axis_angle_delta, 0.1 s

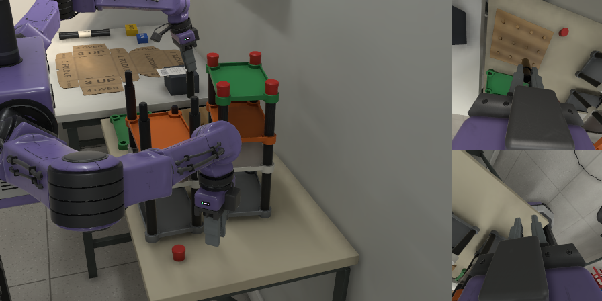R 401 -300 151, 0 0 -100, -64 -77 0, 22. L 558 445 233, 22 1 -98, 7 -100 0, 17. Base. Camera 137 -1114 821, 29 83 -49, 95 -32 1

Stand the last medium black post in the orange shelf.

right position: 0.0 0.0 0.0
left position: -2.3 -5.7 3.1; rotation: -0.48 0.86 -0.16 0.4; gripper: 0.0
base: 0.0 0.0 0.0
